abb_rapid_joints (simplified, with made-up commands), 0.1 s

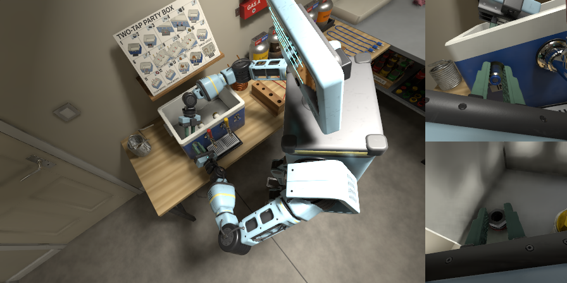R joints 85 20 -79 63 108 -60 -113, 580 -15 160, 1 67 -74, -58 -60 -55, 26. L joints 67 38 -92 100 -67 -29 -82, 530 30 164, 72 -69 0, -60 -63 -49, 20. Torso joints 496. Base. Camera 199 438 1079, 24 -42 -87, -96 -21 -16
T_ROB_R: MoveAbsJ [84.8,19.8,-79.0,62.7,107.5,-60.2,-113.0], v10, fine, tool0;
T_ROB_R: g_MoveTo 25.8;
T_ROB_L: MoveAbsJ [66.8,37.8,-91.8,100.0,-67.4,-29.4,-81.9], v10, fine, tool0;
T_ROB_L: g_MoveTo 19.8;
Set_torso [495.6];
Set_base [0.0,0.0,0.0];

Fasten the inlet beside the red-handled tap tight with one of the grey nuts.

T_ROB_R: MoveAbsJ [84.9,19.7,-79.0,62.6,107.4,-60.2,-112.8], v30, fine, tool0;
T_ROB_R: g_MoveTo 0.0;
T_ROB_L: MoveAbsJ [72.1,37.4,-98.5,99.7,-65.6,-32.7,-105.7], v300, fine, tool0;
T_ROB_L: g_MoveTo 0.0;
